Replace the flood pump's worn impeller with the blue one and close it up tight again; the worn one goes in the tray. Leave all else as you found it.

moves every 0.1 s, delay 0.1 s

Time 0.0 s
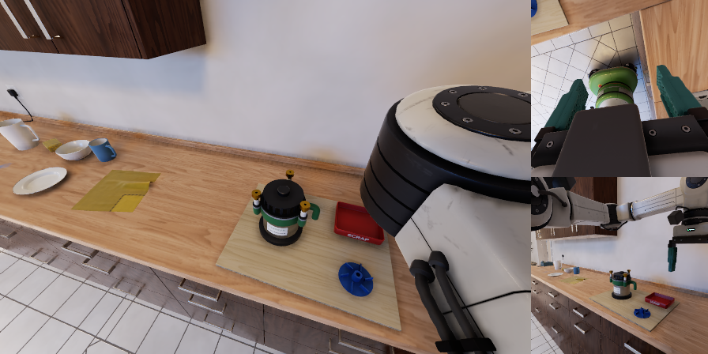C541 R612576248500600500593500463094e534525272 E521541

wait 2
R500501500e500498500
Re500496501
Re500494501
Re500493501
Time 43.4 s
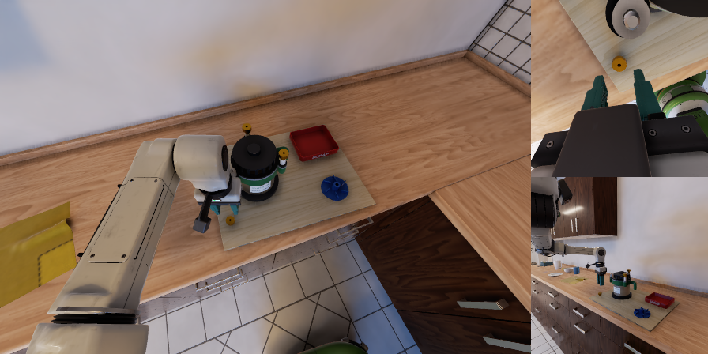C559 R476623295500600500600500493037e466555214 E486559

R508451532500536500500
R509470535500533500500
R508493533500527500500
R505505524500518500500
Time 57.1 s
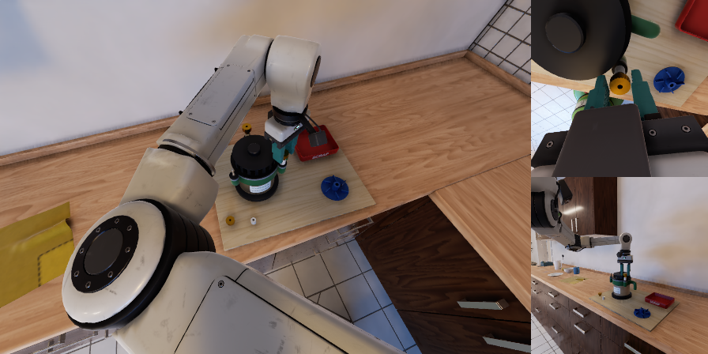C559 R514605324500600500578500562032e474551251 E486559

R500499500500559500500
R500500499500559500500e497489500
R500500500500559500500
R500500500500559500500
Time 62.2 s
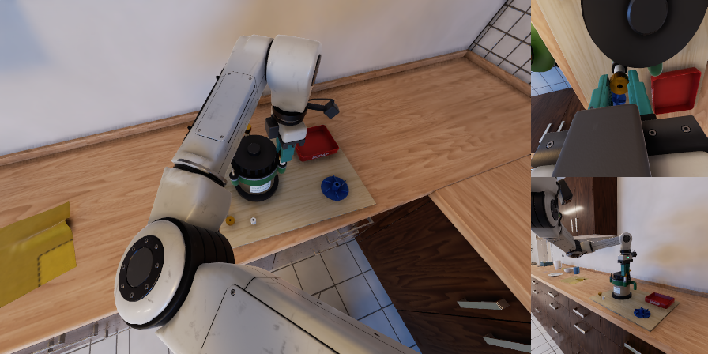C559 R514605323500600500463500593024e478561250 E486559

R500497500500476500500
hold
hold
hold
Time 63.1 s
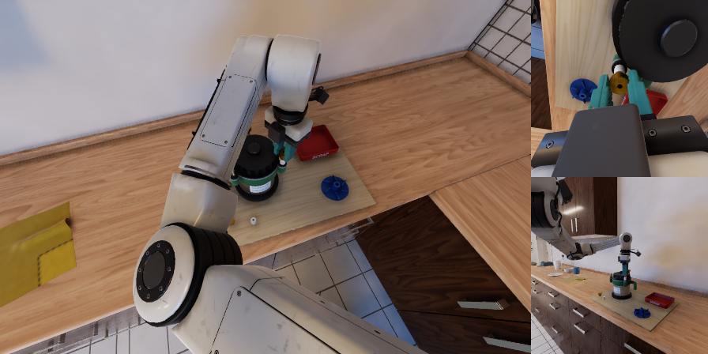C559 R514605324500600500430500571024e480565251 E486559

R500500499500548500500e489474500
R500500499500558500500
R501500499500560499500e495486500
R500499500500560499500
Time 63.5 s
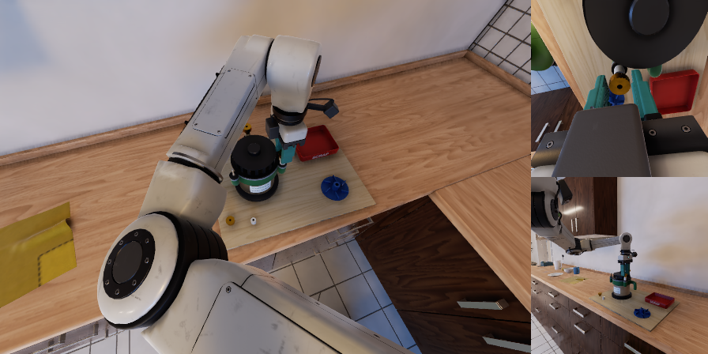C559 R514605324499600500471500596032e476557251 E486559

R499499500500560500500e496486501
R500500500500561500500
R500499500500561500500
R501500499500560500500e497488501
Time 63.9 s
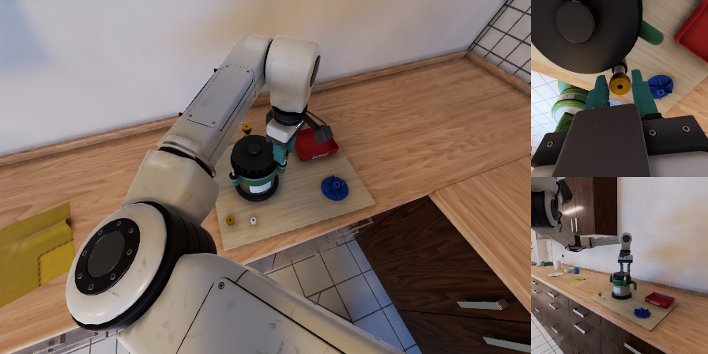C559 R514605324500600500565500576032e475552251 E486559

R500499499500560500500
R500499500500561500500
R500499500500561500500e498490501
R501500500500561500500
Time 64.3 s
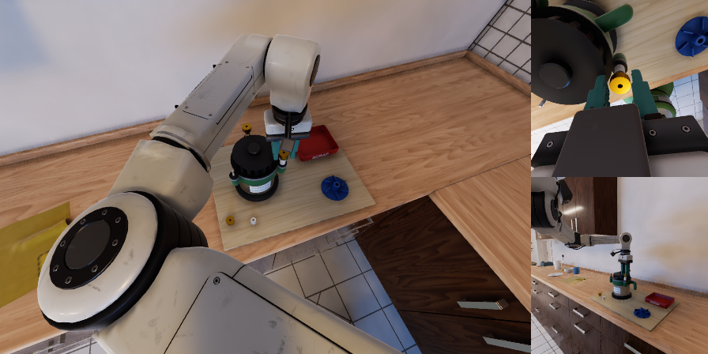C559 R514605324500600500600500498032e474547251 E486559

R500500500500560500500e498491500
R500500500500559500500
R500499500500558500500
R500499500501559500500
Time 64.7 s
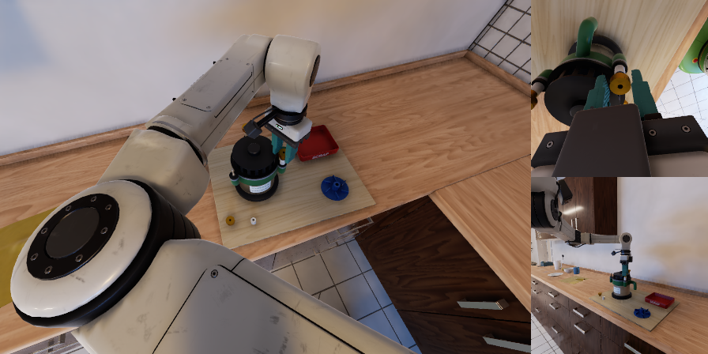C559 R514605324500600500562500422032e473544252 E486559

R500500500501560500500
R500500499500560500500
R501499500500560500500e499492501
R500499500500561500500
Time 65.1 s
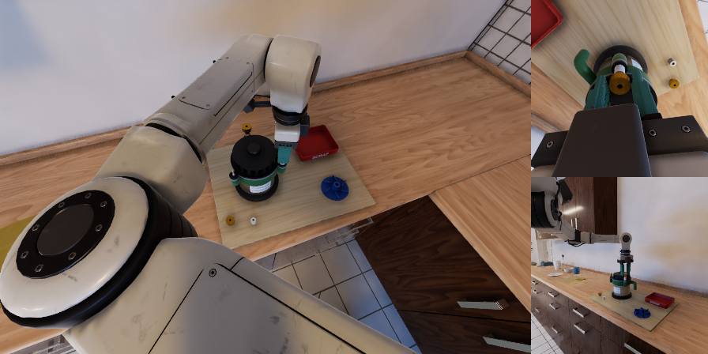C559 R514605323500600500480500402032e473542252 E486559

R500500500500561500500
R500500500500560500500e499493500
R500500500500557500500
R500499499500538500500
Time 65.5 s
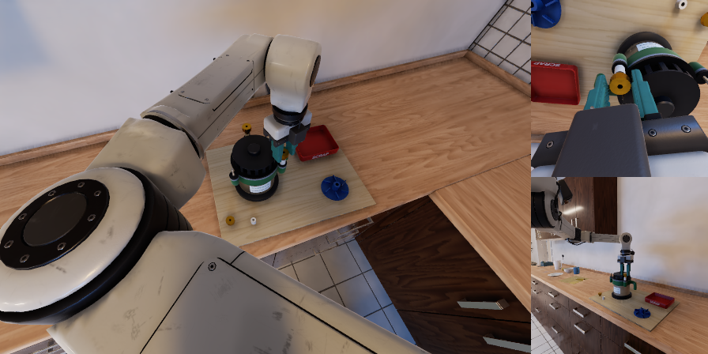C559 R514605324500600500411500454032e473539252 E486559

R500499500500516500500
R500499500
hold
hold
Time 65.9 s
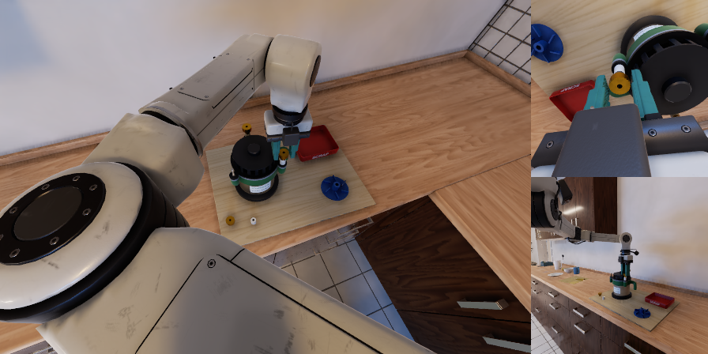C559 R514605324500600500401500487032e473539253 E486559

R500500499500500500467
hold
hold
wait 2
R500499500
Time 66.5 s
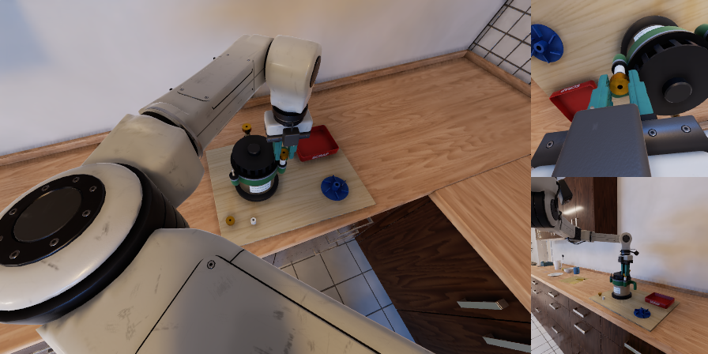C559 R514605323500600500401500487025e472539252 E486559

R500499500500488500500
R500499500500465500500e500501500
R500499500500447500500
R500499500500440500500
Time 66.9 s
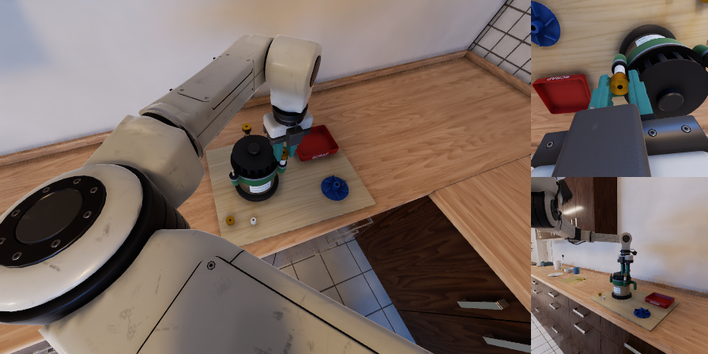C559 R514605323500600500411500455025e472539252 E486559

R500499500500438500500e500506498
R500499500500438500500
R500499500500439500500e501505500
R500499500500439500500
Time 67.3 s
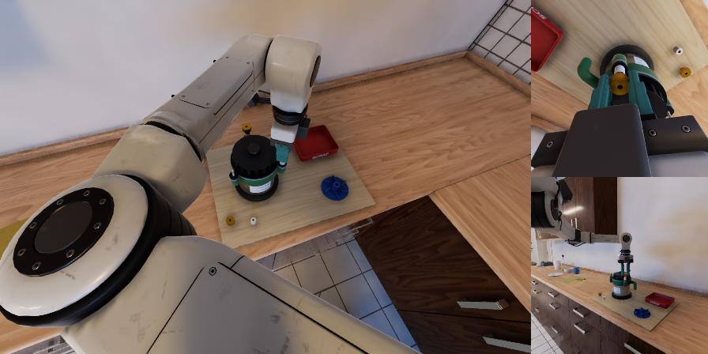C559 R514605323500600500479500402025e473542252 E486559

R500499500500439500500e501505500
R500499500500438500500
R500499500500438500500
R500499500500439500500e501507499
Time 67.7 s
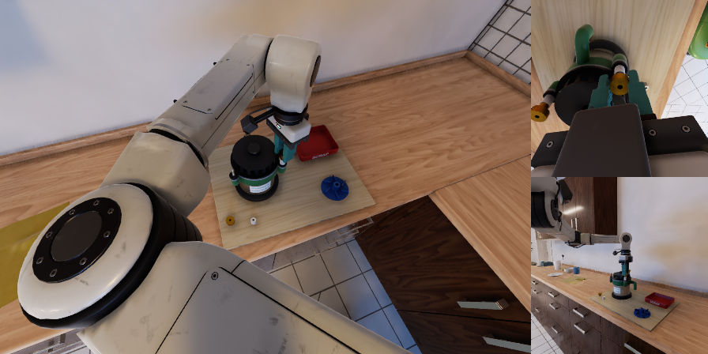C559 R514605324500600500564500423025e473545252 E486559

R500499499500439500500
R500499499500439500500
R500499499500439500500e502510499
R500499499500438500500
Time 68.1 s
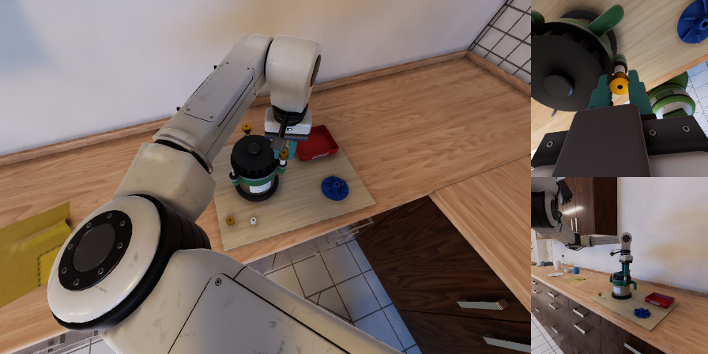C559 R514605324500600500600500501025e474549251 E486559

R500499499500438500500
R501499499500439500500e503509500
R501498500500439500500
R501496500500439500500
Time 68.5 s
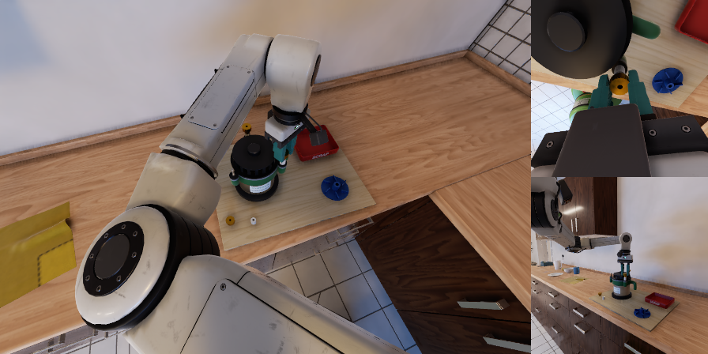C559 R514605324500600500561500579025e475553251 E486559

R501496500500439500500e504512500
R501495500500439500500e504510500
R501495500500438500500e505512500
R501496500500438500500e506513500
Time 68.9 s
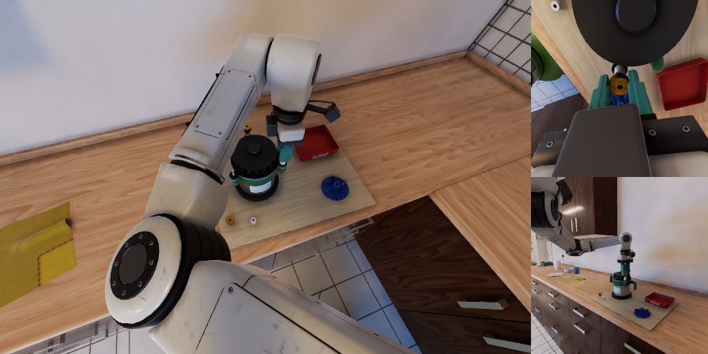C559 R514605323500600500476500597025e477559251 E486559

R501496500500450500500e505510501
R501496500501474500500
hold
R501496500500499499500
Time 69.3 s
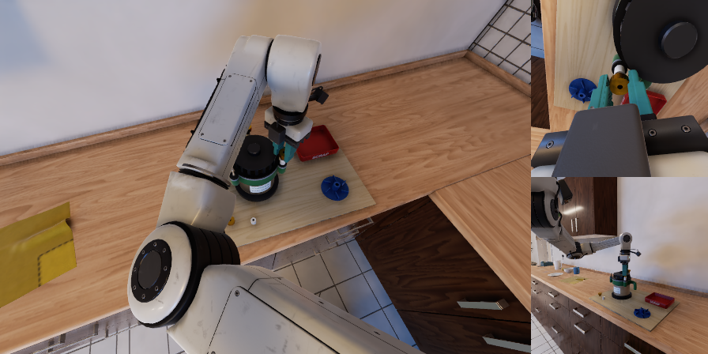C559 R514605323500600500427500569025e479564251 E486559

hold
hold
R501497500500502500510
R501499500500504500507
R501499500501505500500
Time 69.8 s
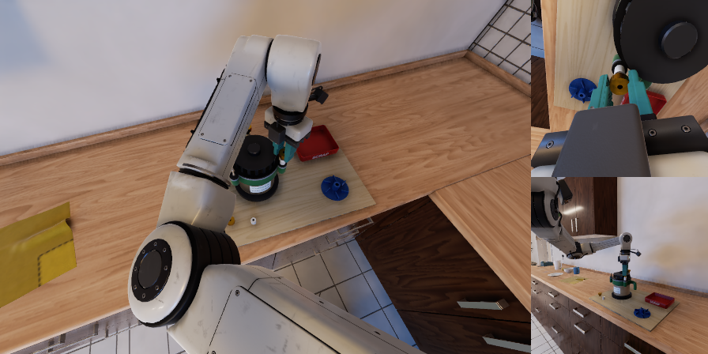C559 R514605323500600500428500569025e479564251 E486559

R501499500500509500500
R500500500500528500500e492483500
R500501500500548500500e489475500
R499500499500558500500
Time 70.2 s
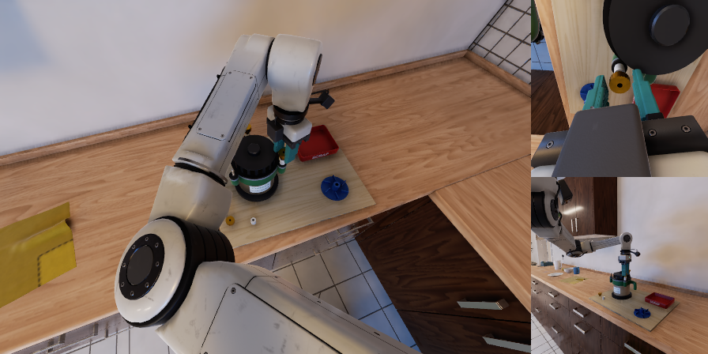C559 R514604324499600500452500587035e478561251 E486559

R500500500500560499500e495485500
R500500500500560499500
R499499499500560500500
R500499499500561500500e497487502
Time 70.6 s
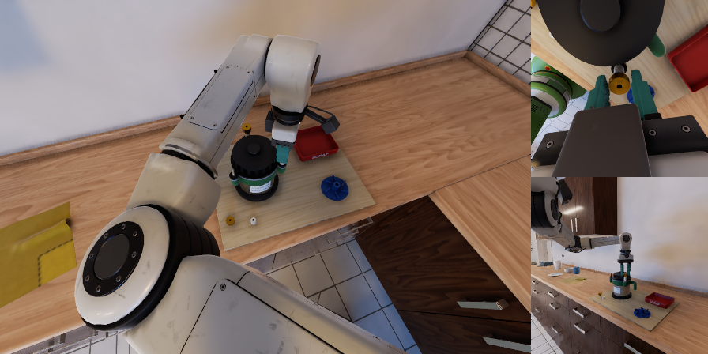C559 R514605324500600500536500593032e475553251 E486559

R500499500500561500500
R500500500500560500500
R501500500500560500500e498488502
R501499500500561500500
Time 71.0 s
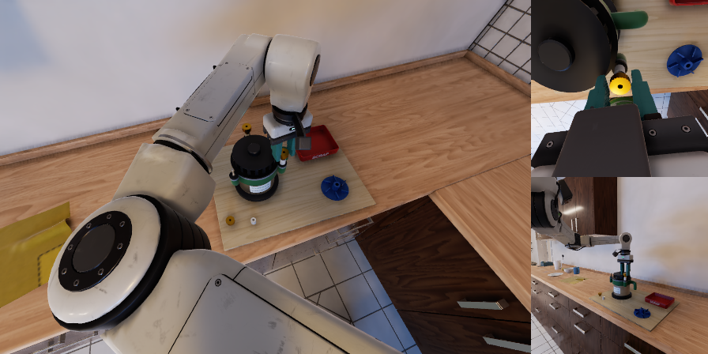C559 R514605323500600500595500531032e474549251 E486559

R500499500500561500500
R500500500500560500500e498491500
R500499500501560500500
R500499499500561500500
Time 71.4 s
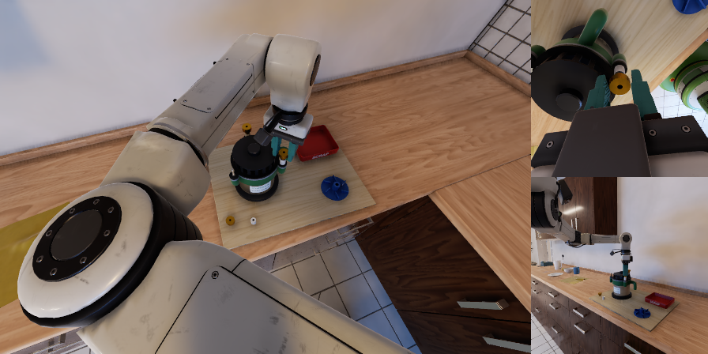C559 R514605324500600500584500446032e473545252 E486559

R500500499500561500500
R500500500500560500500
R500500500500560500500
R500499500501561500500
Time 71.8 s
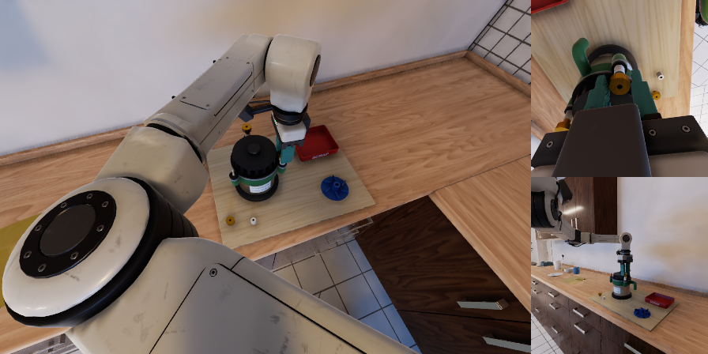C559 R514605323500600500511500401032e473543252 E486559

R500499500501561500500e499491501
R500500500500560500500
R500500500500560500500
R500500500500561500500e499494500
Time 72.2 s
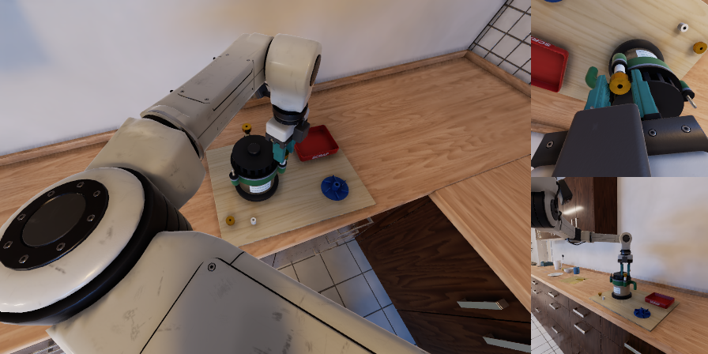C559 R514605324500600500430500429032e473540252 E486559

R500499499500557500500
R500499500500536500500
R500499500
R500499500500502500500
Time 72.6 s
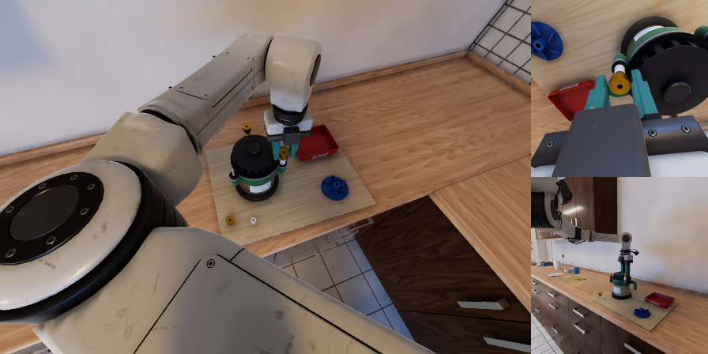C559 R514604324500600500401500486032e472538252 E486559

hold
hold
R500500500500500500468
hold
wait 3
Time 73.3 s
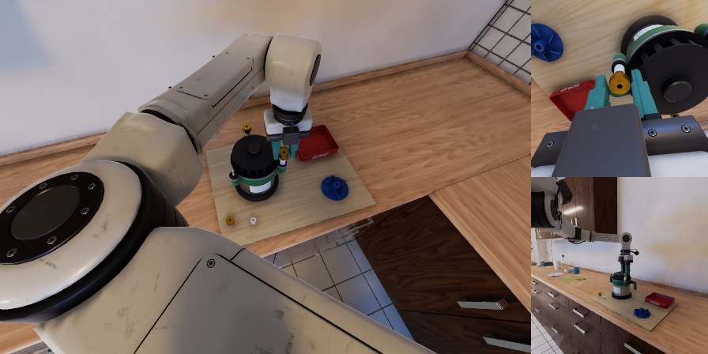C559 R514604324500600500401500486029e473538253 E486559

hold
hold
hold
R500499499500486500500
R500499499500463500500e500502499
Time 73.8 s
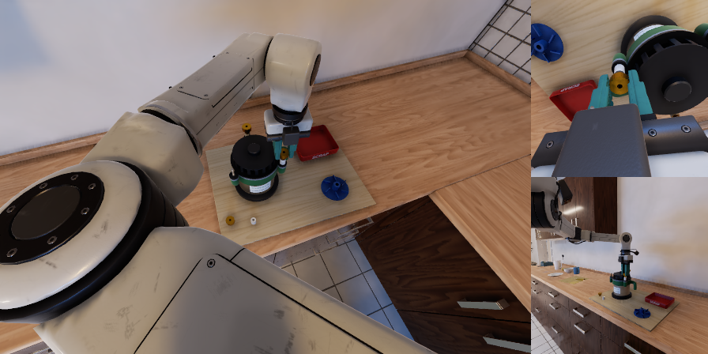C559 R514604324500600500401500484024e473538253 E486559

R500499499500446500500
R500499499500439500500e500504499
R501499500500438500500
R501499500500439500500e500504499
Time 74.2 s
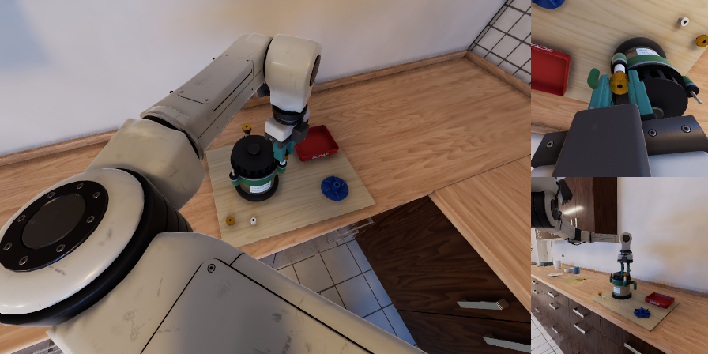C559 R514604324500600500441500419024e473540252 E486559

R501499500500439500500
R500499500500439500500
R500499500500438500500e501507499
R501499500500438500500
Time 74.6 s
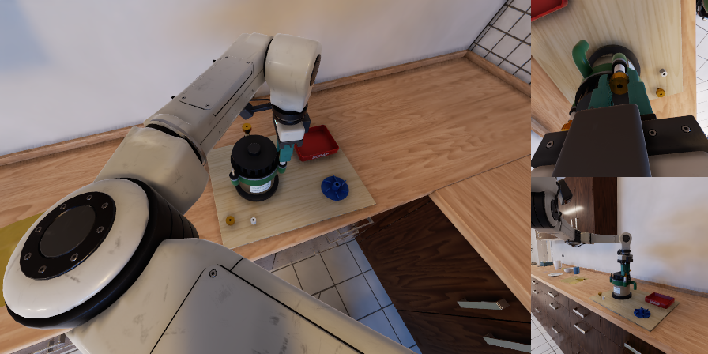C559 R514604324500600500515500401024e473543252 E486559

R501499500500439500500
R501499500500439500500e501506500
R500499500500439500500
R500499500500439500500
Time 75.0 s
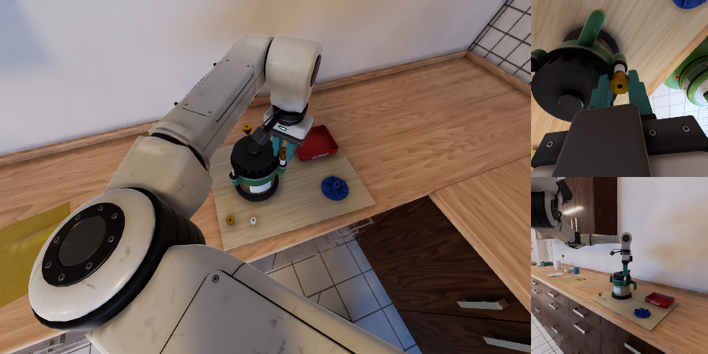C559 R514605323500600500587500450024e473546251 E486559

R500499500500438500500e502510499
R500499500500438500500
R500499500500439500500
R500499500500439500500e503511499
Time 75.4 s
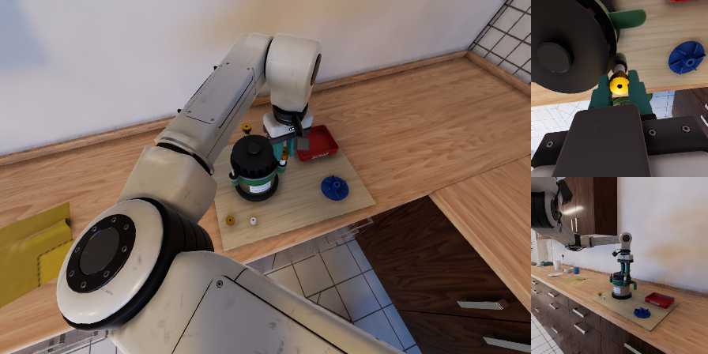C559 R514604323500600500588500547024e474550251 E486559

R500498500500438500500
R500497500500438500500e503509500
R500496500500439500500
R500496500500439500500
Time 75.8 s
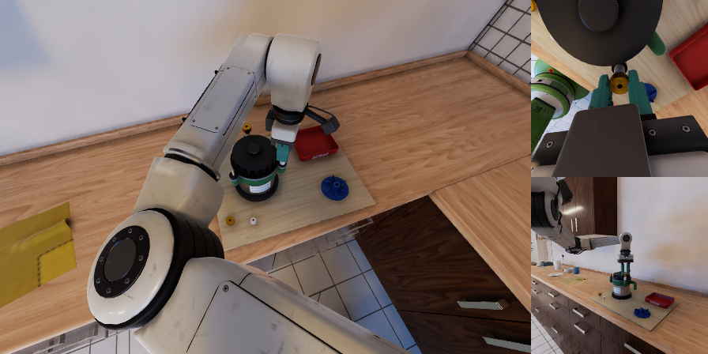C559 R514604323500600500529500596024e476555251 E486559

R500496500500439500500e505512500
R500496500500439500500e505510501
R500496500500452500500e504509500
R500496500500476500500e502504500
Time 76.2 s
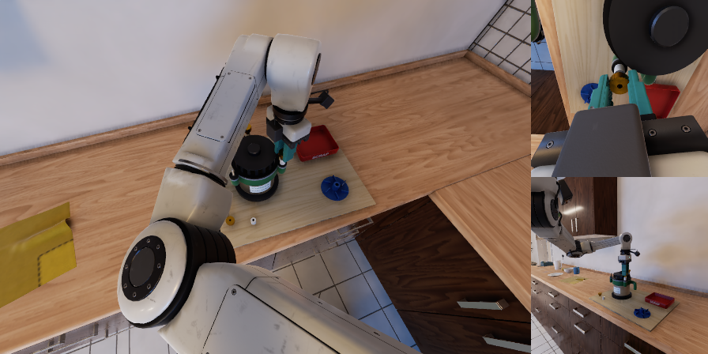C559 R514604324500600500436500577024e478561251 E486559

R500496499500493500500
hold
hold
R500498500500502500510
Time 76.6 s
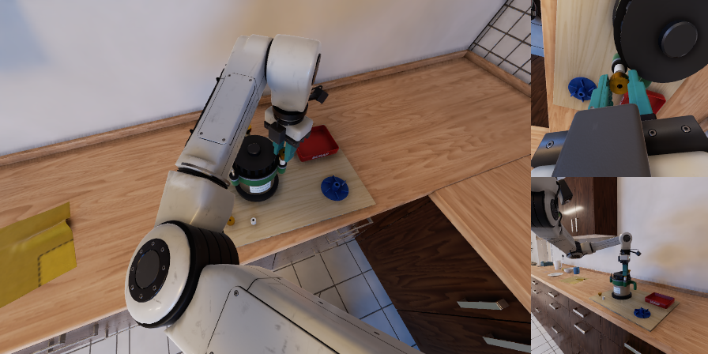C559 R514605323500600500427500568024e479563250 E486559

R500499500500503500507
R500499500500505500500
R500500499500509500500
R501501499500528500500e494487500
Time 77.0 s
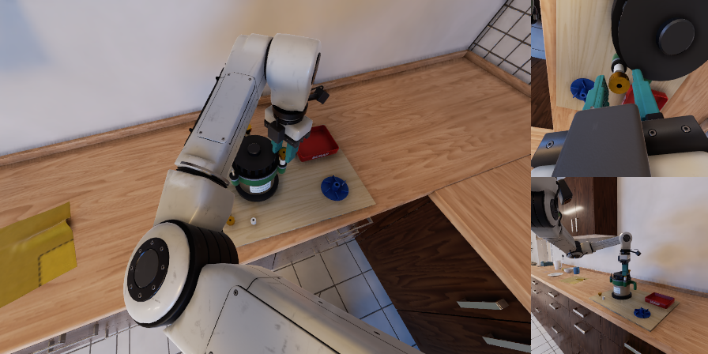C559 R514604324500600500431500572034e479563251 E486559

R501500500500548500500e490475501
R500499500500558500500
R499500499500560500500e494483500
R500500499500560500500
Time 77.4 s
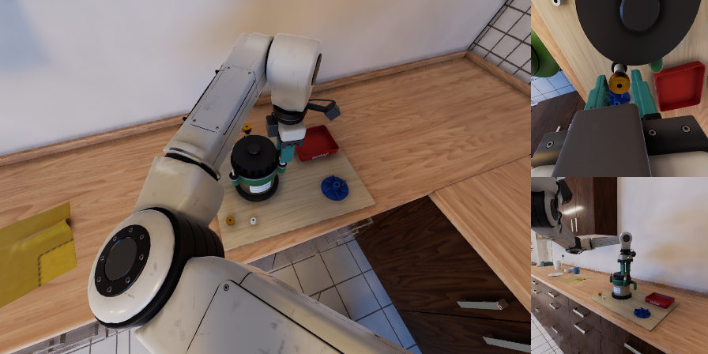C559 R514604324500600500493500600031e476555251 E486559

R500499500500560500500e497487502
R500500500500560500500
R500500500500560500500e497489500
R500499500500560500500
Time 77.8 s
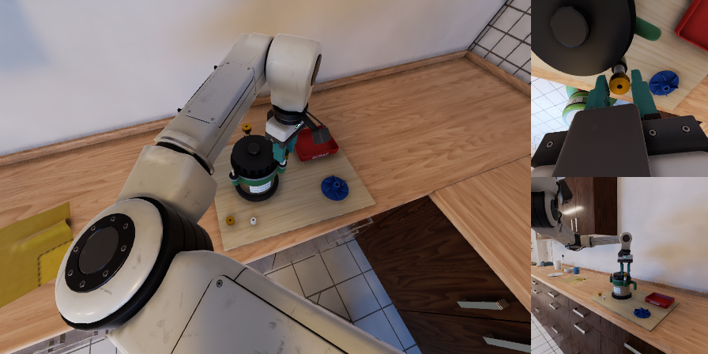C559 R514604323500600500572500569031e474550251 E486559

R500499500500560500500e498490501
R500500500500560500500
R500500499500560500500e499491502
R501499499500560500500
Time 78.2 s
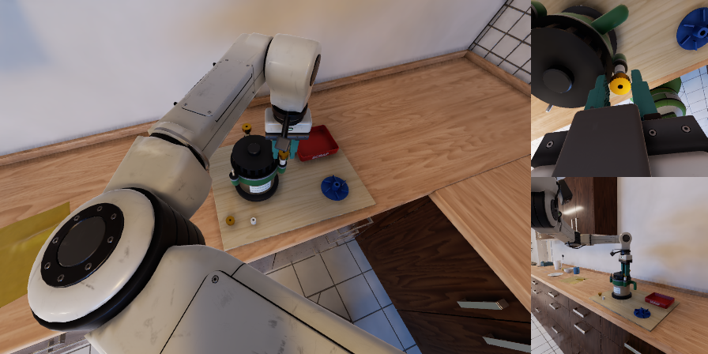C559 R514604324500600500599500488031e473546251 E486559

R500499500500560500500
R500500500500560500500
R500500500500560500500
R500499500500560500500
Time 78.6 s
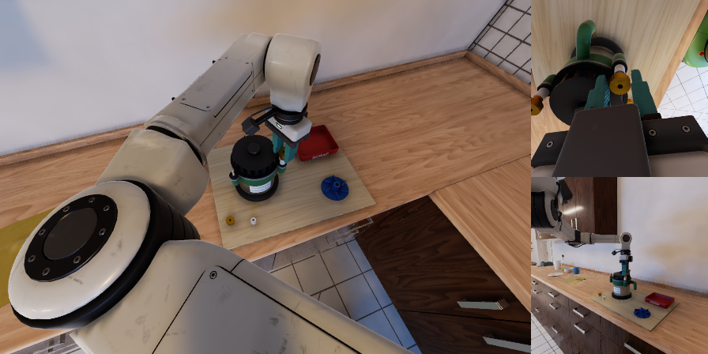C559 R514604324500600500554500416031e473544252 E486559

R500499500500560500500e499492501
R500500500500560500500
R500500500501557500500
R501500500501536500500
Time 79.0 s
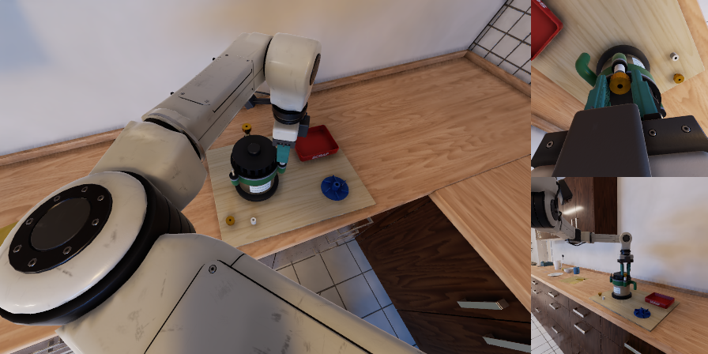C559 R514604324500600500470500404031e473541252 E486559

R500499499500513500500
hold
R500499500500500500500
hold
R500500500500500500468
hold
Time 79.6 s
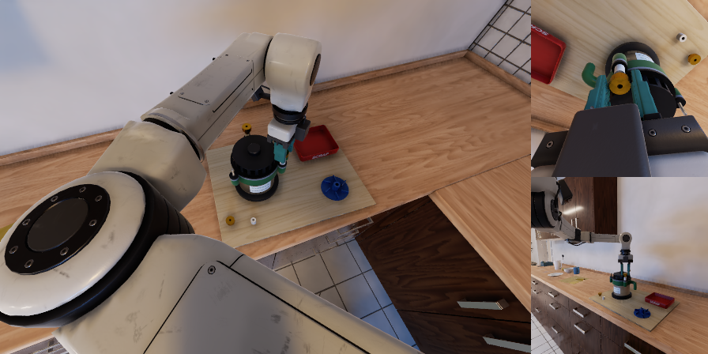C559 R514604324500600500450500413031e473541252 E486559

hold
hold
hold
hold
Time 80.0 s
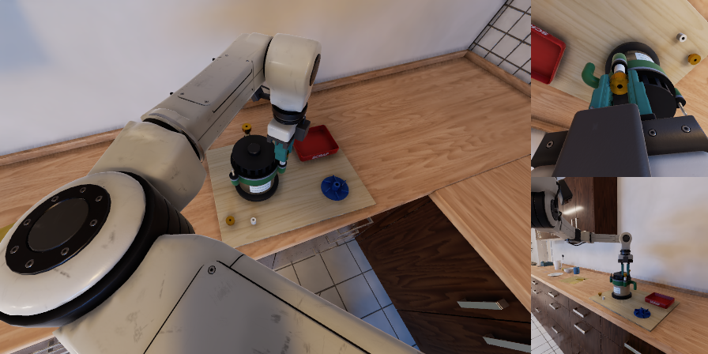C559 R514604324500600500450500413023e473541252 E486559

R501499500500487500500e500497501
R501499500500463500500
R501499500500446500500
R500499500500440500500e501505500
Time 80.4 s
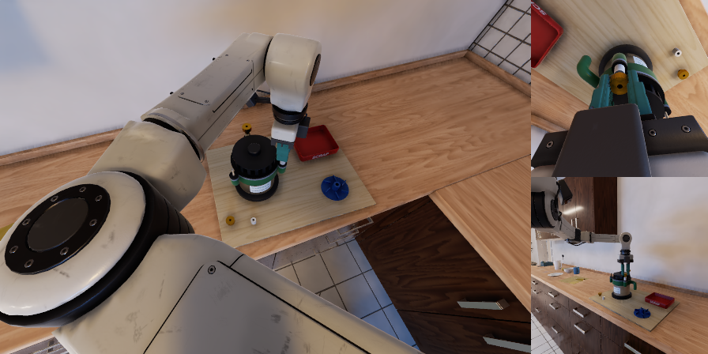C559 R514604324500600500483500401023e473541252 E486559

R500499500500439500500
R500499500500438500500
R501499500500438500500e502507501
R501499500500439500500
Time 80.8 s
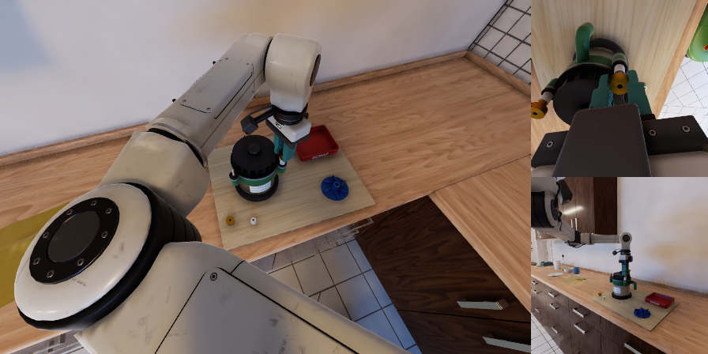C559 R514604323500600500557500418023e473544251 E486559

R501499500500439500500
R500499500500439500500e502509500
R500499500500439500500
R500499500500439500500e502509499
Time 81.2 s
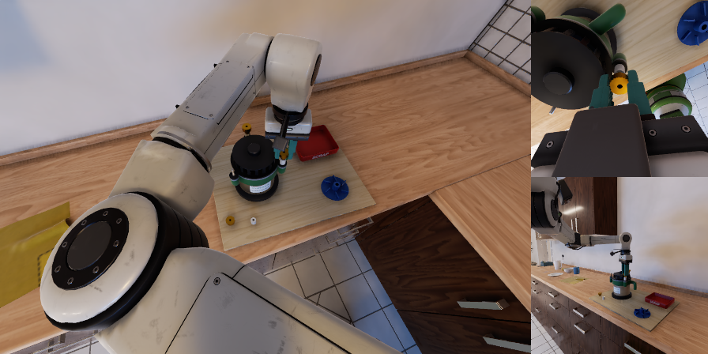C559 R514604323500600500600500494023e474548251 E486559

R500499500500439500500
R500499500500439500500e503510500
R500498500500438500500
R500497500500438500500e503510500
